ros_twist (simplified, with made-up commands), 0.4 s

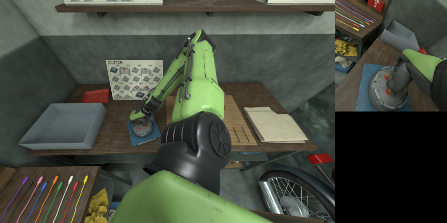R 381 -316 92, -2 9 -100, 95 32 1, 1, tips 18 34 107, 19 56 108, 6 43 65, -10 41 57. Base. Head -66 52. Camera 81 -69 680, 25 -56 -79, -91 -41 0

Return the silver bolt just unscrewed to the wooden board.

twist: {linear: {x: -0.001, y: 0.002, z: 0.007}, angular: {x: 0.00, y: 0.00, z: 0.00}}
gripper: {position: 0.000}
thumb: {thumb_x: 0.000, thumb_y: 0.000, thumb_z: 0.000}
index: {index_x: 0.000, index_y: 0.000, index_z: 0.000}
middle: {middle_x: 0.000, middle_y: 0.003, middle_z: -0.004}
ring: {ring_x: 0.000, ring_y: 0.000, ring_z: 0.000}
cmd_vel: {linear: {x: 0.000, y: 0.000}, angular: {z: 0.000}}
head: {pan: 0.00, tilt: 0.00}
